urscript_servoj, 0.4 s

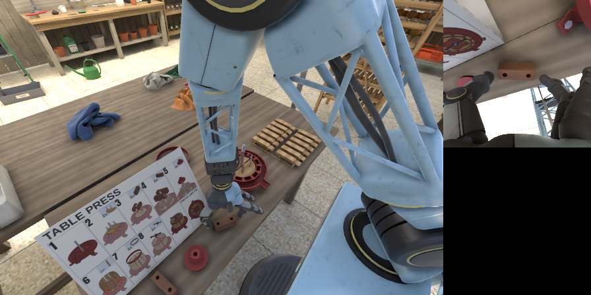R joints -37 38 -28 139 59 25 74, 426 93 55, -13 4 -99, -48 -88 3, 95, tips 0 -60 176, 30 124 157, 0 58 178, -30 125 157. Torso joints 554. Camera 219 372 744, 46 -55 -70, -76 -65 2
servoj([-0.6446, 0.6658, -0.4934, 2.4296, 1.0271, 0.4362, 1.2881])
rq_move(95)
set_thumb([0.000, -0.060, 0.176])
set_index([0.030, 0.124, 0.157])
set_middle([0.000, 0.058, 0.178])
set_ring([-0.030, 0.125, 0.157])
set_torso([0.554])

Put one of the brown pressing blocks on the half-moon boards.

servoj([-0.5854, 0.7063, -0.4190, 2.4259, 1.1052, 0.3846, 1.2089])
set_thumb([0.000, -0.061, 0.176])
set_index([0.030, 0.125, 0.157])
